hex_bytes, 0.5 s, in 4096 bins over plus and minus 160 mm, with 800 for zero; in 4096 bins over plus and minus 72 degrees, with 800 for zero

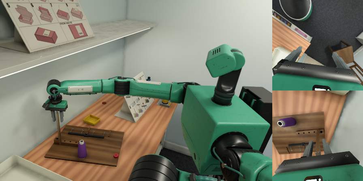R -401 685 956, 1 100 1, -100 1 1, 33. L 43 455 193, 0 100 0, 8 0 -100, 110. Base. Camera 881, 4 43 90, 100 -8 0

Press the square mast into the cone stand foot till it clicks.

7FF8028058037FD800FFF800800800800800800000800800800
